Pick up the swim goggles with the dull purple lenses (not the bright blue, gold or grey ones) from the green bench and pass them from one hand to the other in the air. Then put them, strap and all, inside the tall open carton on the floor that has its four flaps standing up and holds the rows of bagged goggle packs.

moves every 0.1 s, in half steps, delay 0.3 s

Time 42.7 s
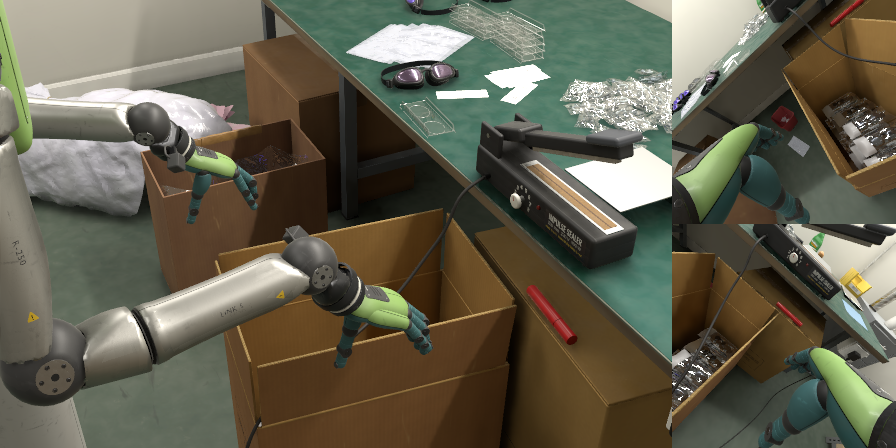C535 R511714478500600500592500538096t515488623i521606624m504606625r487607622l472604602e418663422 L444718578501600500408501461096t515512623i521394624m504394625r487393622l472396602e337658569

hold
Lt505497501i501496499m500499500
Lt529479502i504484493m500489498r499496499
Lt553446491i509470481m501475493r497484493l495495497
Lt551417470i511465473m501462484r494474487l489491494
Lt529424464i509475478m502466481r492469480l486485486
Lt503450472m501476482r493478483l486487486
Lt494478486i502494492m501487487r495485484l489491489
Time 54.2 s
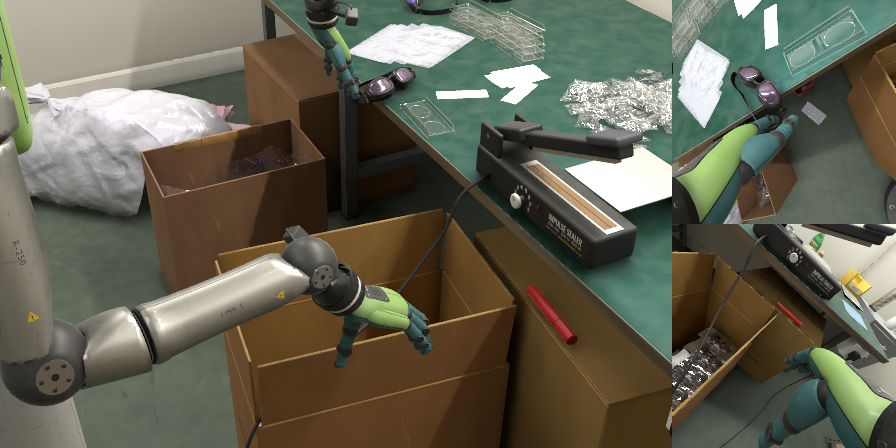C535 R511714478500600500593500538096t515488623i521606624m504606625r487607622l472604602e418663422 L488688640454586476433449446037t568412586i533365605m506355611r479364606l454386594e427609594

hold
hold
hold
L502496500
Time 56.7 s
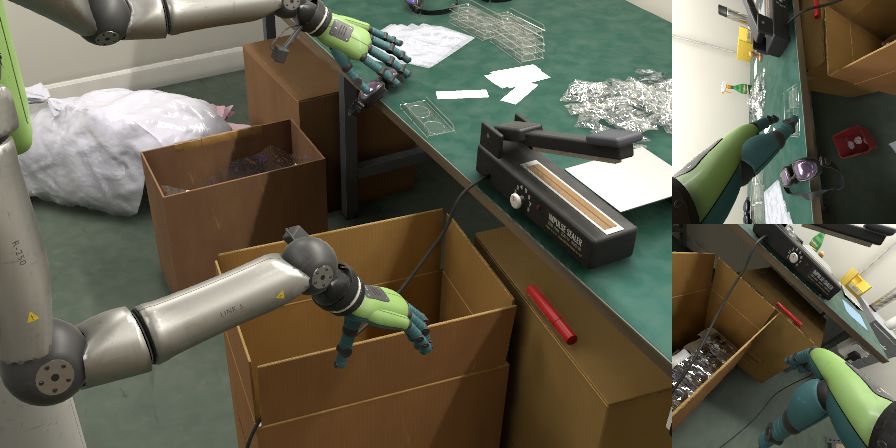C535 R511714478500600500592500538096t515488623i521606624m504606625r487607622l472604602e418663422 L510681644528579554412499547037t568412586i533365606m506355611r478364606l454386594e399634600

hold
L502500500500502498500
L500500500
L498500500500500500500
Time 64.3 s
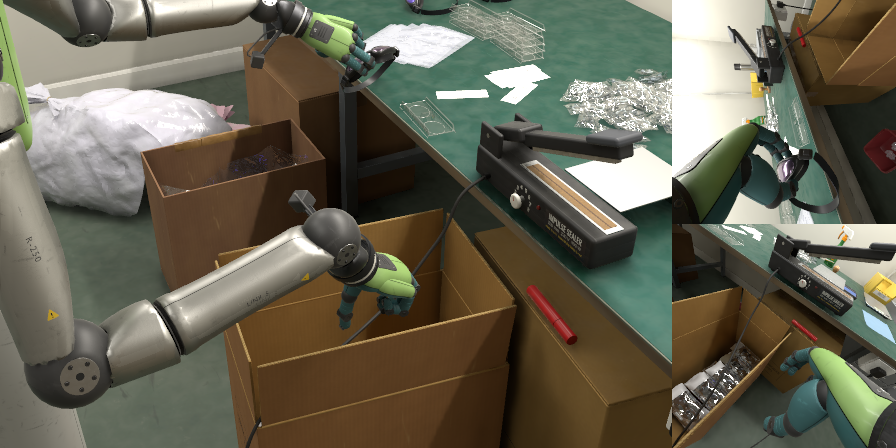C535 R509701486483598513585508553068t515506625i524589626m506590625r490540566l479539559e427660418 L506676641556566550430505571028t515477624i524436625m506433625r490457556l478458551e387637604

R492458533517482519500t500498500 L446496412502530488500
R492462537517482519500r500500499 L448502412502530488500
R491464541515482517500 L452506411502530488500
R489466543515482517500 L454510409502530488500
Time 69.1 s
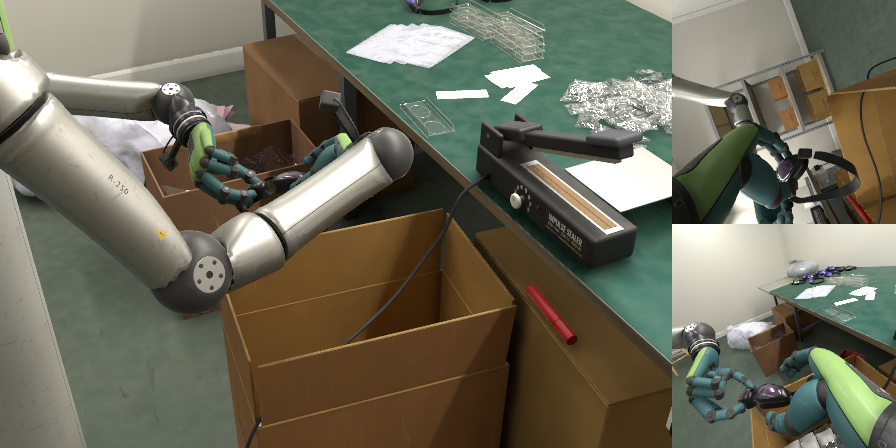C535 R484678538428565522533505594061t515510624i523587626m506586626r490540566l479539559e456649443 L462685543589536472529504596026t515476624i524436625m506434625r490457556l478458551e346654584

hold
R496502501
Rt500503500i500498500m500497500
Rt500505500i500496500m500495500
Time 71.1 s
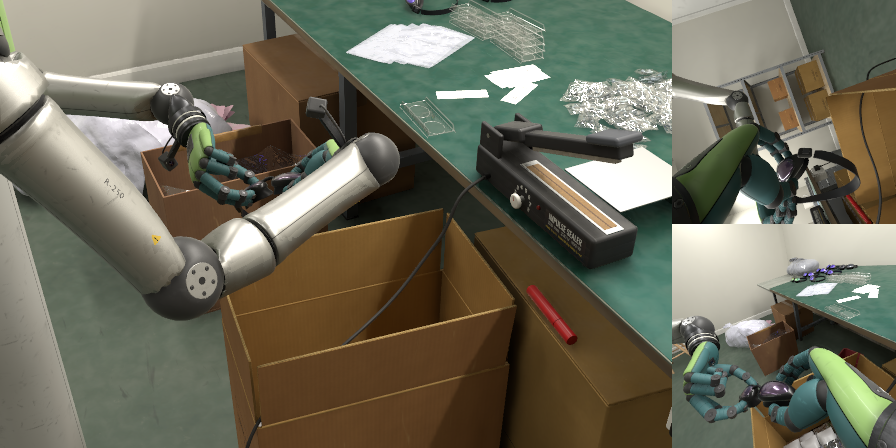C535 R482681539429566522534505594030t515521625i524566626m506566625r490540566l478539560e453651443 L462686543589536472529504596026t516476624i524436625m506434625r490457556l478458551e346654584

Rt500507499i500495499m500498499
Rt501514497i499490497m500496497r500500498l501500498
Rt502521495i498487496m500492496r500500497
Rt502522494m500491496l501501497
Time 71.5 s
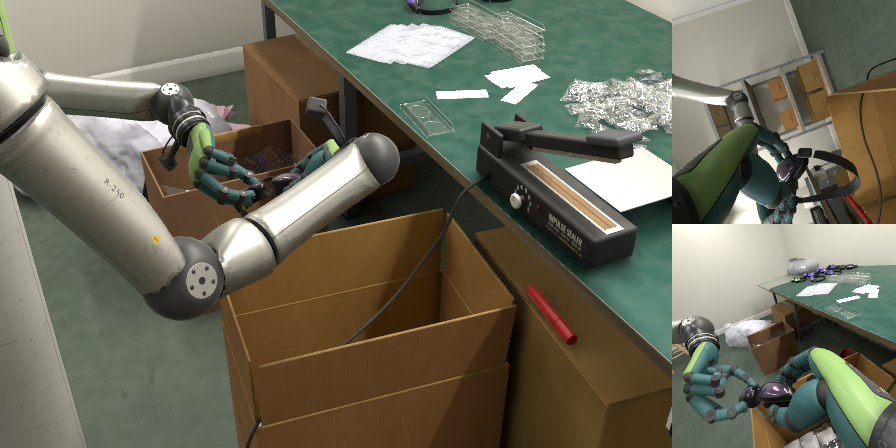C535 R482681539429566522534505594029t515520625i524565626m506562626r490540566l478539560e453651443 L462686543589536472529504596026t516476624i524436625m506434625r490457556l478458551e346654584

Rr500500497l501500497
Ri499488496r500500497
Rl500500498
R498502500t501520495r500500497l500500498
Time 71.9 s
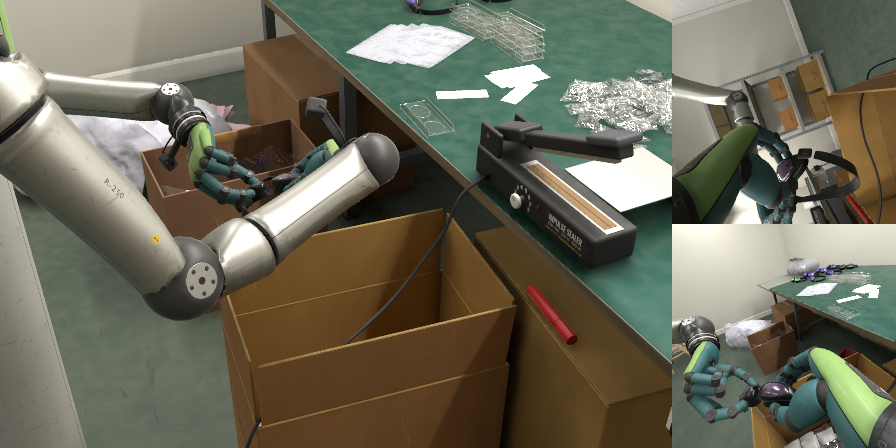C535 R481681539428566522534505594024t515523624i523563626m506561625r490540563l479539557e453651443 L462685543589536472529504596025t515476624i524437625m506435624r490457556l478458551e346654584

hold
Rr500501497l500501498 Lt500489498i499507498m500505498
Lt500496499i500502499m500502499
Lt500501500i500499500m500499500
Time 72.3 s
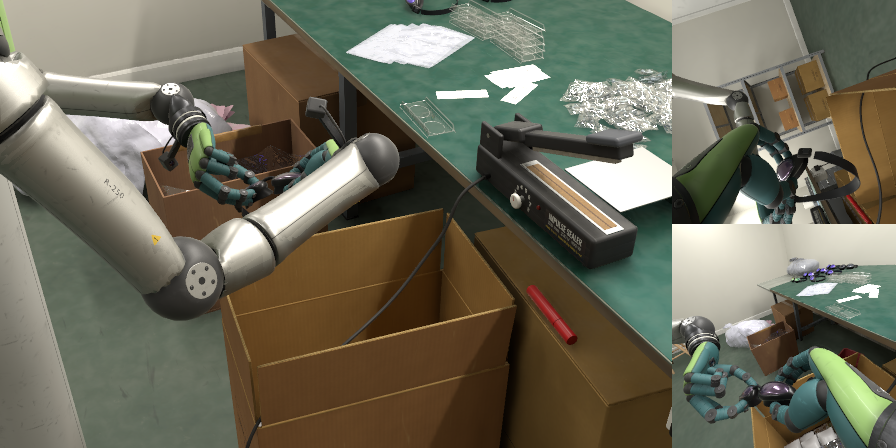C535 R481681539428566522534505594023t515524624i525562625m507561624r490540560l479539554e453651443 L462685543589536472529504596024t515475624i524437625m506435624r490457556l478458551e346654584

Rt502520495r499501498l500501498 Lt500501500i500499500m500499500
Lt500502500i500498500m500498500
Rt502518496i498490497m499493498 Lt500502500i500498500m500498500
Rt502515497i498491498m499495499r500502499l500501499 Lt500506500i500493500m500494500r500501501l500501501
Lt500511500i500484500m500486500r500501502l500502504
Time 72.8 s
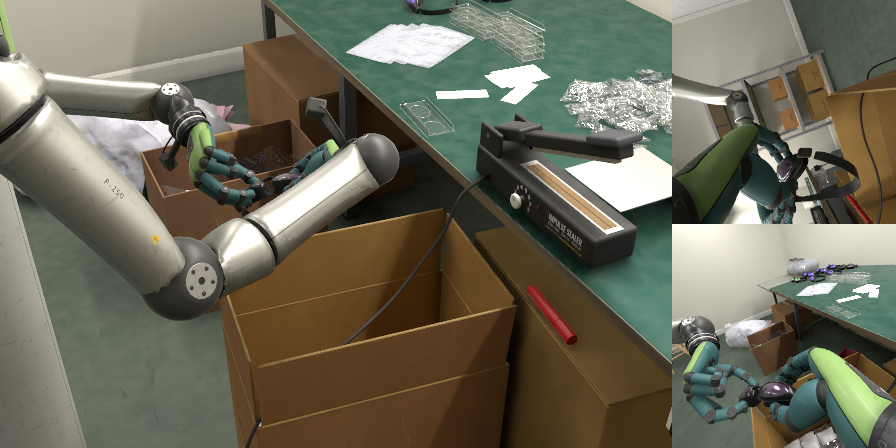C535 R481681539428566522534505594024t515523624i525562625m507561624r490541557l479541552e453651443 L462685543589536472529504596027t515477624i524435625m506433624r490457556l478458551e346654584

Rm500495498 Lt500511500i499481499m500484500r500502506l500501503
Lt500507501i499488500m500490501r500501504l501501506
Li500497500r500503504l501501504
Li500502501r500502503l501501504
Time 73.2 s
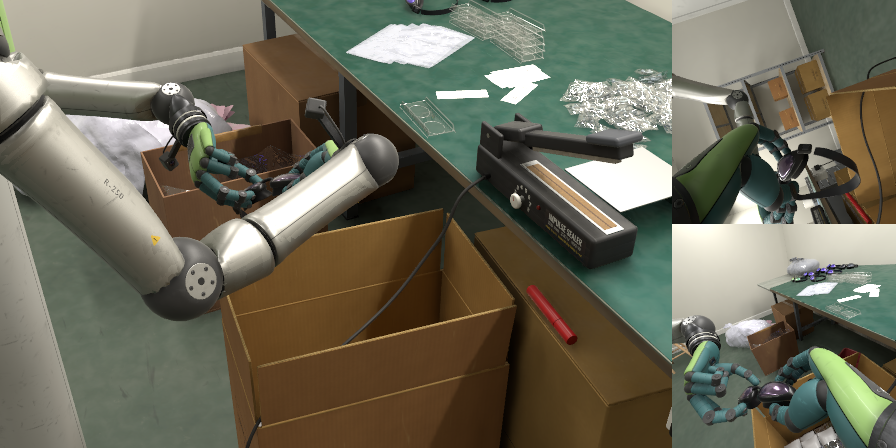C535 R481681539428566522534505594025t515522624i524563626m506562625r490543556l478542551e453651442 L462685543589536472529504596040t515482624i524427625m506427625r490458557l478459552e346654584

L498500502m500501500r500501503
L489500504l500500502
L476502508
L455504515r500499501
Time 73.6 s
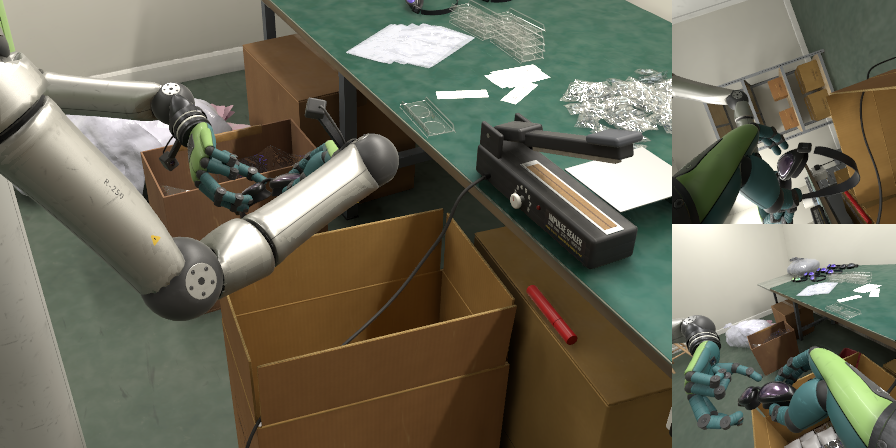C535 R481681539428566522533505594026t515521625i524563626m506562625r490543555l478542551e453651443 L462685543589536472529504596058t515489625i524416625m506416625r490461562l479461558e346654584

L437504526500498502500r500499501e439474514
L426502542497492506500r500499501e426466516
L426500555493486507500r500500501e423462512
L448494566488480510500r500500501
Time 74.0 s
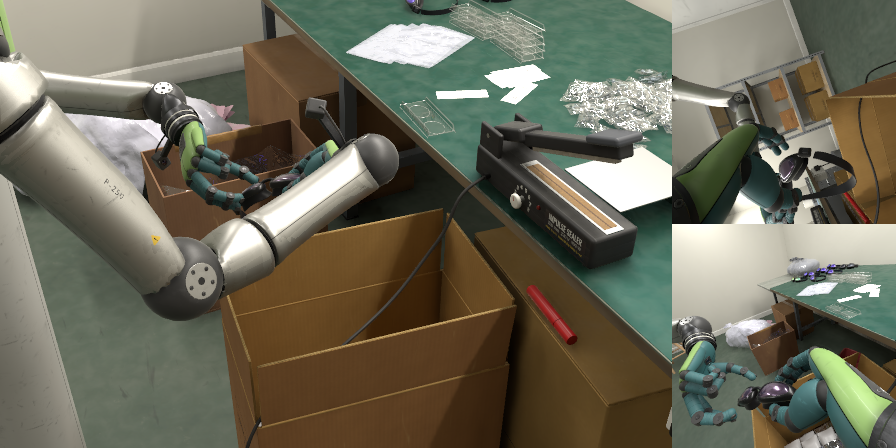C535 R481681539428566522534505594026t515521625i524563626m506562625r490543555l478542551e453651443 L457686545589536472529504596057t515489625i524417626m506417625r490461565l478461560e341653585

L478488573488476512500
R500502500496502497500 L498484573486474514500
R500504500493506495500 L507484570485472516500
R498508498489510490500 L511484569485472516500
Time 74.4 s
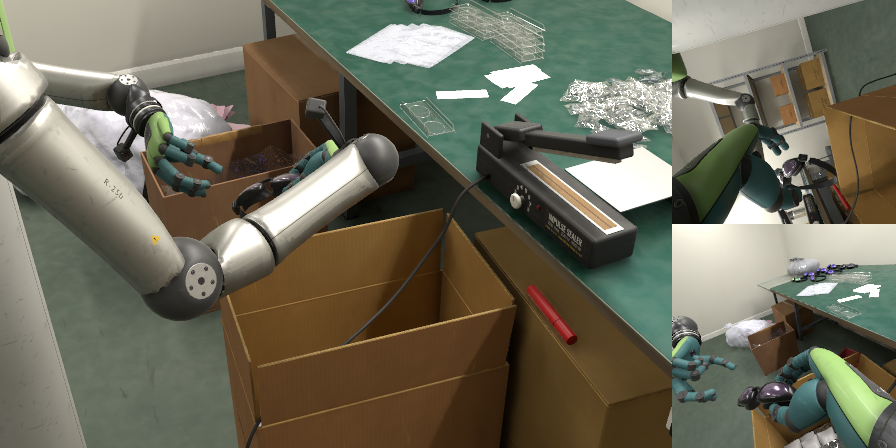C535 R481681539428566522534505594026t515521625i524563626m506562625r490543555l478542551e453651443 L443685557589540479519511598057t515489625i524417626m506417625r490460566l478461560e326645588

R499512496486514488500 L513482569486472514500e496482522
R499516496481518483500 L513484567486472514500
R498520498477518480500 L514484565488474514500
R496520497477520480500 L511486555488478512500
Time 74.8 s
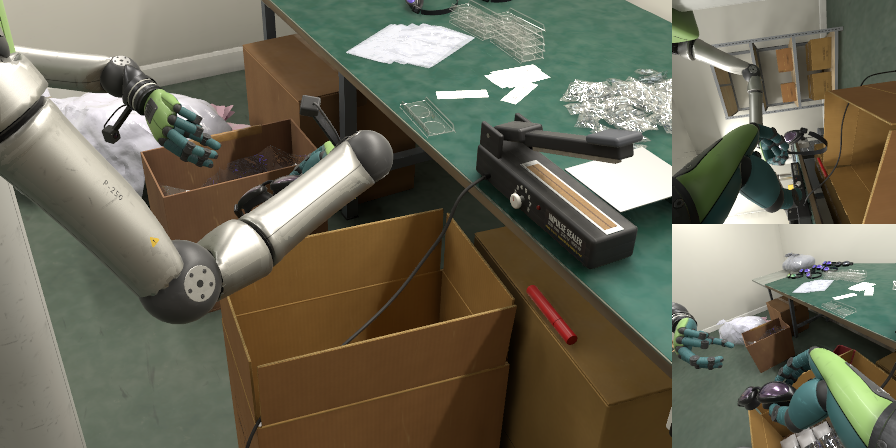C535 R481683539432570522538508592026t515521625i524563626m506562625r490543555l478542551e453652441 L443682573587549491497522597057t515489625i524417626m506417625r490460566l478461560e323642590

R497520495477520480500t503517496 L509488544490482509500
R499522496477520480500 L505492529495488505500
R498528498477520480500t503518496 L503496519497492504500
R496544499477520478500t502517496
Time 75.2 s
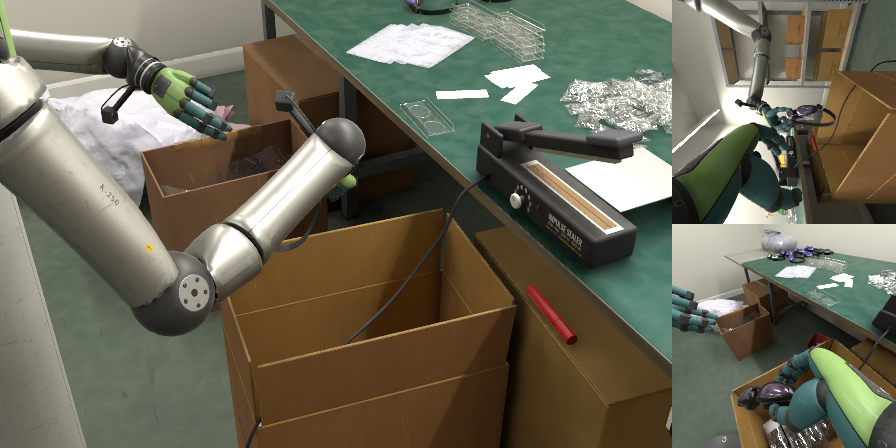C535 R481687538445582518552516584026t515521625i524563626m506562625r490543555l478542551e451653437 L446679587582557502476531592057t515489625i524417626m506417625r490460566l478461560e323638595

R496560499477520480500t502518496
R496580497479518482500
R494598499483516483500t502520495i498489496m500493497
R492604499486512486500t502522495i498488496m500492497
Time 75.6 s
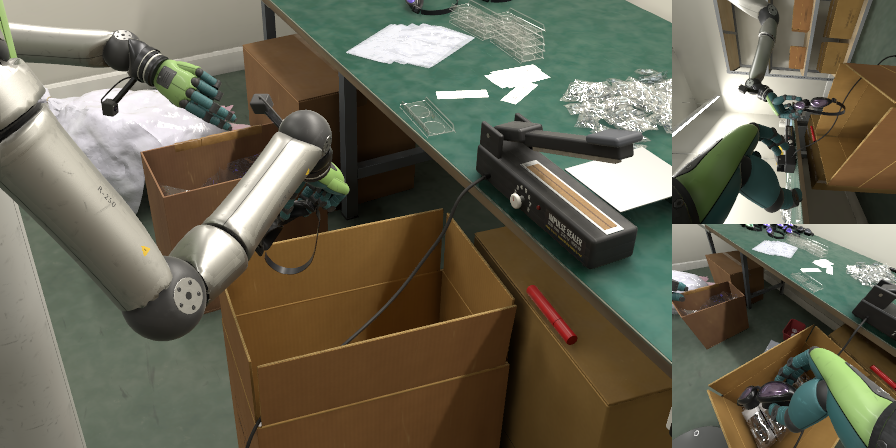C535 R482694537461592510566520572026t516521625i524563626m506562625r490543555l478542551e448654437 L447678591580560506469533589057t515489625i524417626m506417625r490460566l478461560e323637596

R490606498488510490500t502520495i498489496m500493497
R493606495491508492500t502522494i498488496
R491606494495506493500t502523494m499492497
R489604494497504495500
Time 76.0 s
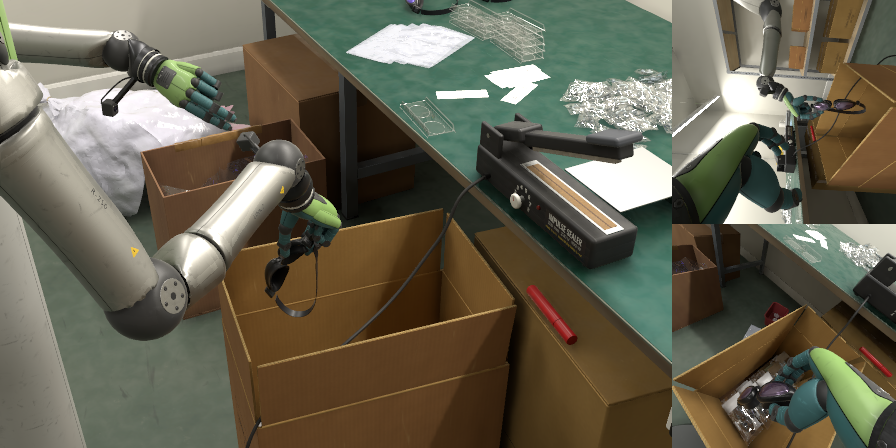C535 R481714536473596501577521561026t516521625i524563626m507562625r490543555l478542551e442658442 L447678591580560506469532589057t515489625i524417626m506417625r490460566l478461560e323637596

R487606492
R488604490t503522494
R488598490500500498500
R489588494
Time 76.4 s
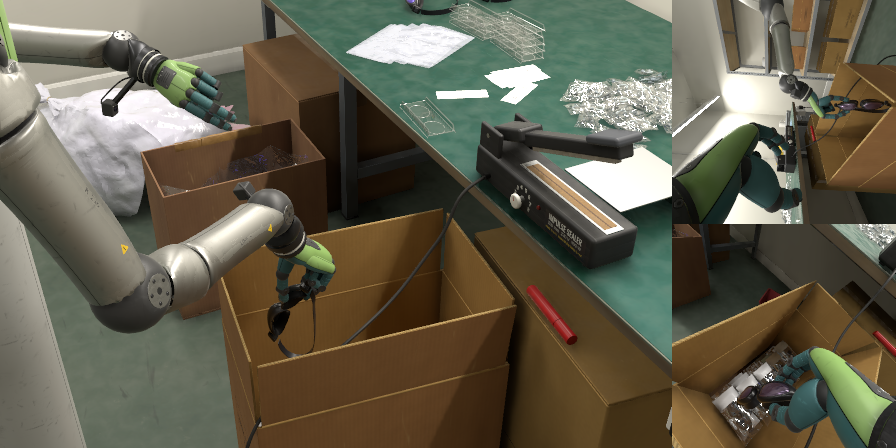C535 R479737535477597497580521556025t515522624i524563626m506562625r490543555l478542551e436660448 L447678591580560506469532590057t515489625i524417626m506417625r490460566l478461560e323637596

R489578494e509484556
R490562496e515480555
R495546495t502519496i498489497m500494498e513476559
R496530497t502516496i498490497m500495498e507478556
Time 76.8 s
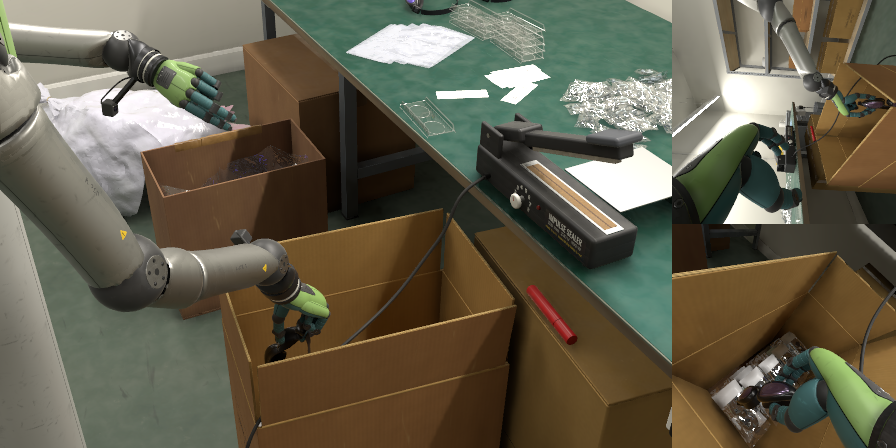C535 R476758533477597497580521556025t515522624i524563626m506562625r490543555l478542551e434659458 L447678591580560506469532590057t515489625i524417626m506417625r490460566l478461560e323637596

R500518498e503482543
Re502488525
hold
R500500500
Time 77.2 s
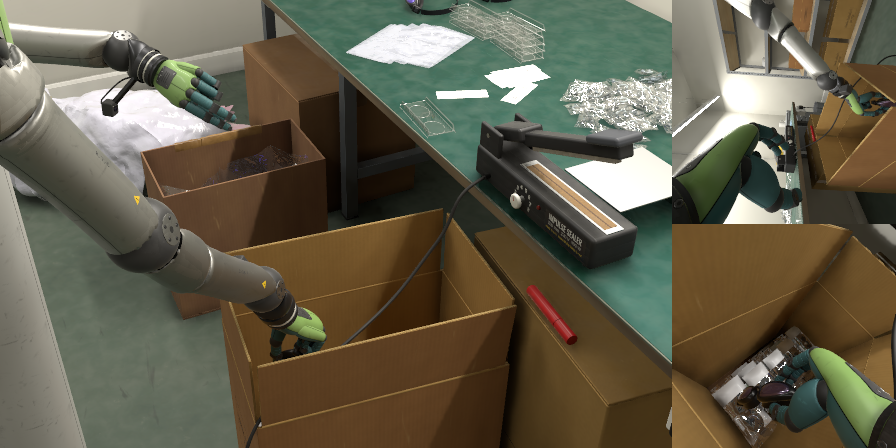C535 R474769532478597497580520556025t515522624i524563626m506562625r490543555l478542551e437654470 L447678591580560506469532590057t515489625i524417626m506417625r490460566l478461560e323637596

hold
R500500500
hold
hold
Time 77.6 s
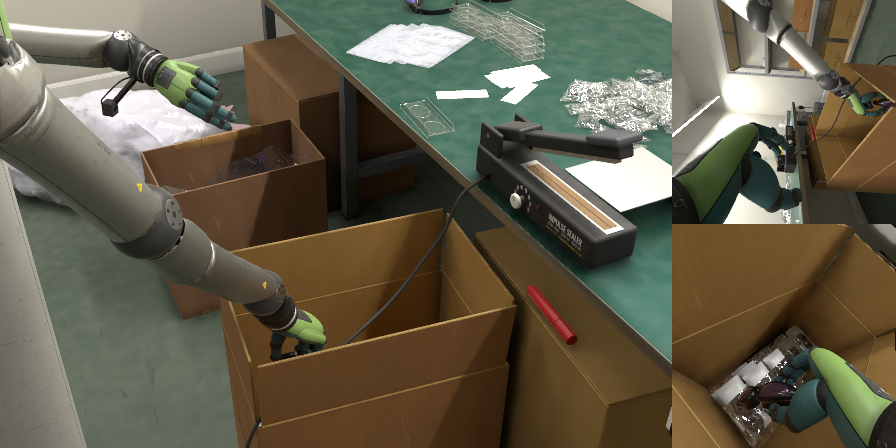C535 R474770532478597497580520556026t515522624i524563626m506562625r490543555l478542551e437653474 L447678591580560506469532590057t515489625i524417626m506417625r490460566l478461560e323637596

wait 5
Rt501513498i499493498m500496499
Rt500504499i500497499m500499499
Rt500499500i500501500m500501500
Rt500499500i500501500m500501500
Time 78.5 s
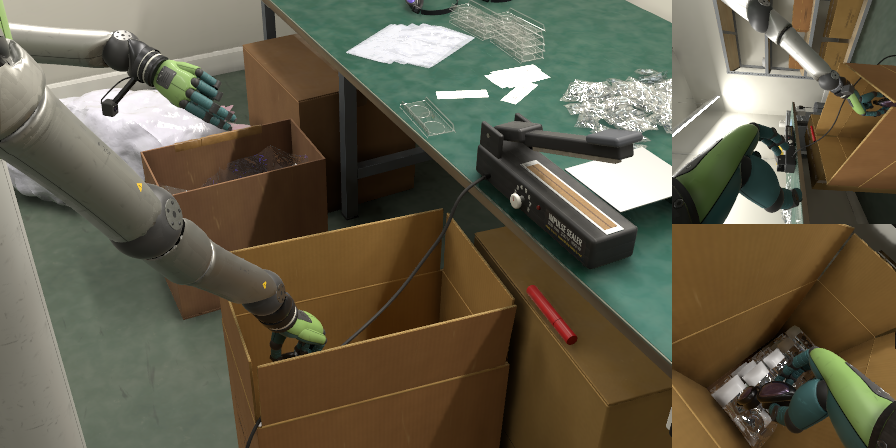C535 R474770532478597497580520556026t515521624i524563626m506562625r490543555l478542551e437653474 L447678591580560506469532590057t515489625i524417626m506417625r490460566l478461560e323637596

Rt500499500i499502500m500502500
Rt500499500i500502500m500502500
Rt500495500i500510500m500510500r500498504l500498503
Rt500490500i500515499m500515500
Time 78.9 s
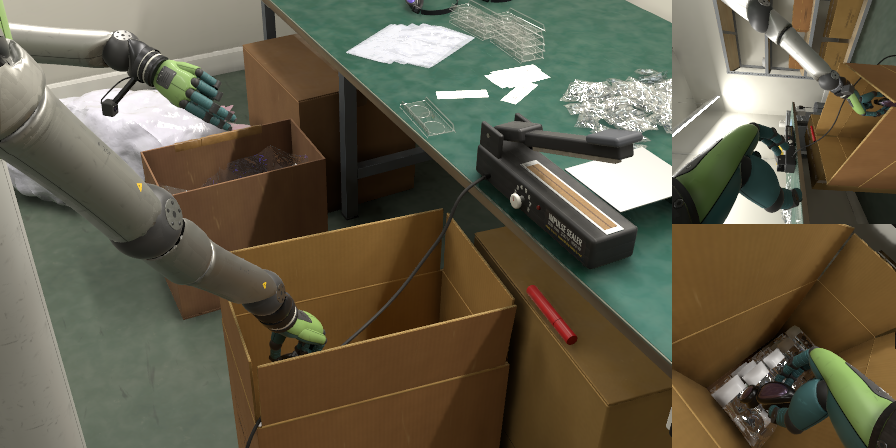C535 R474770532478597497580520556030t515519625i524565626m507564625r490543555l478542551e437653474 L447678591580560506469532590057t515489625i524417626m506417625r490460566l478461560e323637596

Rt500492500m500514500r500498507l501498506
Rt500496500r500500504l501500504
Rt500501500r500500503l501500502
Rr500500502l500500502
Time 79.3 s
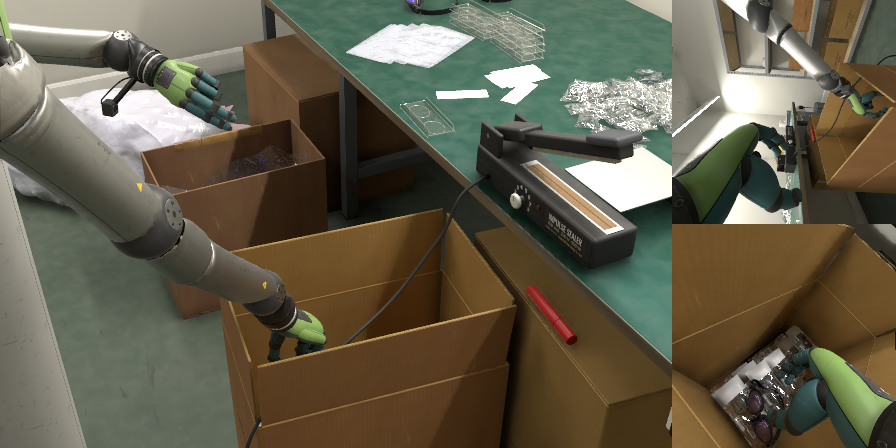C535 R474770532478597497580520556047t515513625i524576626m507575625r490541559l478540553e437653474 L447678591580560506469532590057t515489625i524417626m506417625r490460566l478461560e323637596

R502498500t500502500r500500502
R504488501r500500502
R504474501r500500502l500500502e513520435
R504452499e520520414
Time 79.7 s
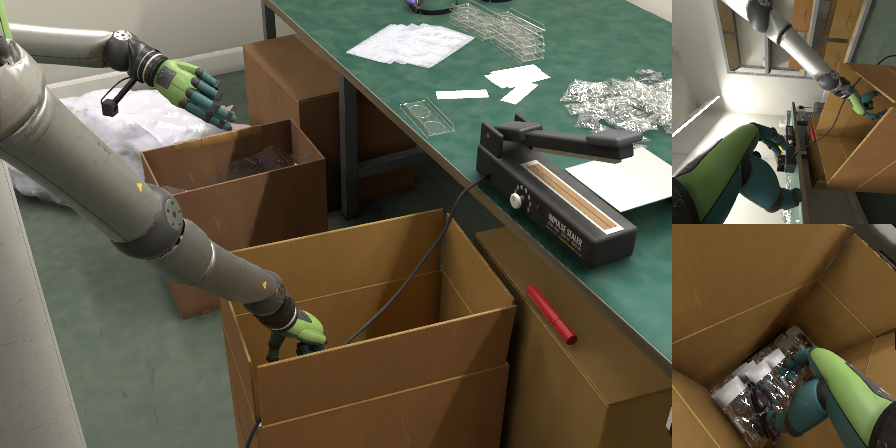C535 R474770532478597497580520556053t515512625i524580625m507581625r490541563l478540557e437653474 L447678591580560506469532590057t515489625i524417626m506417625r490460566l478461560e323637596

R506430501r500499501e521514410
R511412498r500499501l501499501e522508415
R515400494e525500421
R514394486
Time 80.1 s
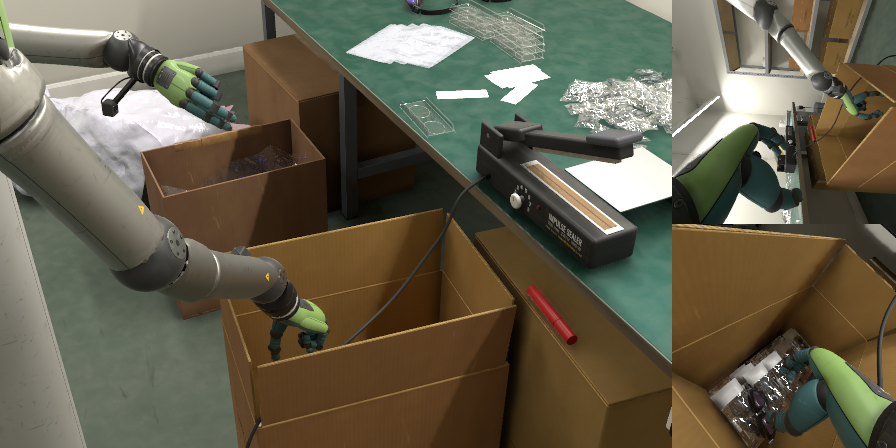C535 R476762532478598497580520556052t515513625i524580625m507581625r490541565l478540559e439656462 L447678591580560506469532590057t515489625i524417626m506417625r490460566l478461560e323637596

R513394482
R514394478
R514402476
R512416476
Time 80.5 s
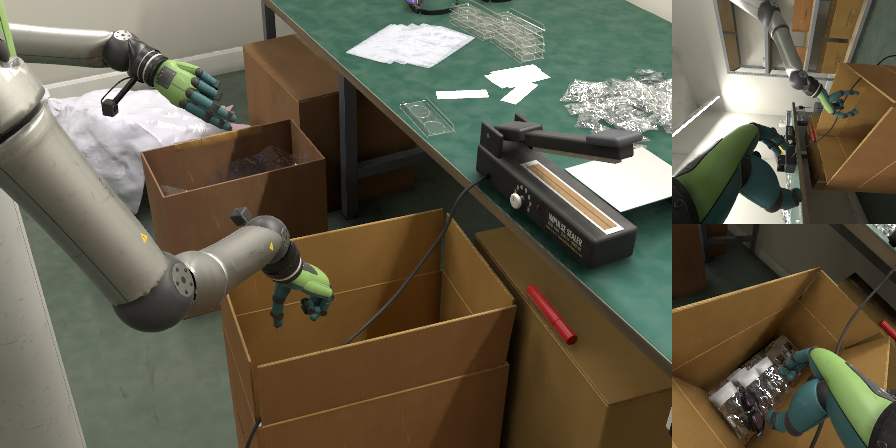C535 R479740530479598497581519556052t515513625i524580625m507581625r490540566l479539560e444656444 L447678591580560506469533590057t515489625i524417626m506417625r490460566l478461560e323637596

R509434481
R508452487
R505470493
hold
